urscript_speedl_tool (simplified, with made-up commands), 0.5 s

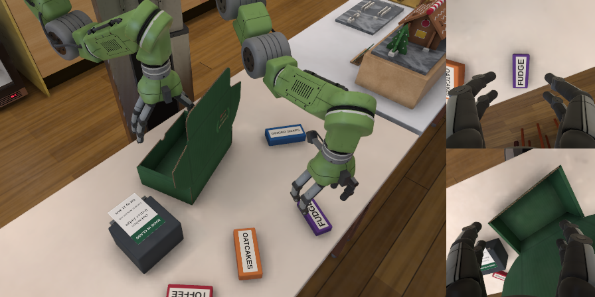R -142 577 607, 0 100 0, 88 0 47, 126, tips 18 -74 147, 18 74 147, -18 74 147, -18 -74 147. L 218 656 446, 0 100 1, 93 -1 36, 82, tips 18 48 147, 18 -50 147, -18 -50 147, -18 50 147. Base. Camera 1570, -1 74 67, 100 1 0

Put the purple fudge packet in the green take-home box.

right: speedl(in_tool([0.000, 0.000, 0.000, 0.00, 0.00, 0.00]), a=5)
right: rq_move(0)
right: set_thumb([0.000, 0.000, 0.000])
right: set_index([0.000, 0.000, 0.000])
right: set_middle([0.000, 0.000, 0.000])
right: set_ring([0.000, 0.000, 0.000])
left: speedl(in_tool([0.000, -0.001, 0.120, 0.01, -0.01, 0.00]), a=5)
left: rq_move(160)
left: set_thumb([0.000, -0.019, 0.000])
left: set_index([0.000, 0.035, 0.000])
left: set_middle([0.000, 0.035, 0.000])
left: set_ring([0.000, -0.035, 0.000])
set_base([0.000, 0.000, 0.000])
